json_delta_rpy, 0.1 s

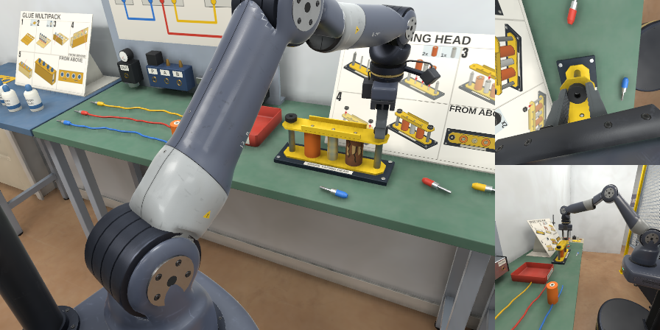R 652 -15 118, 0 0 -100, -92 -40 0, 28. Camera -81 -358 565, 57 61 -56, 68 -72 -9

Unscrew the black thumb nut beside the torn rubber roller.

{"arm": {"position": {"x": -0.3, "y": -0.1, "z": 0.1}, "rotation": {"roll": 0.0, "pitch": 0.0, "yaw": 11.7}, "grip": 0.00}}
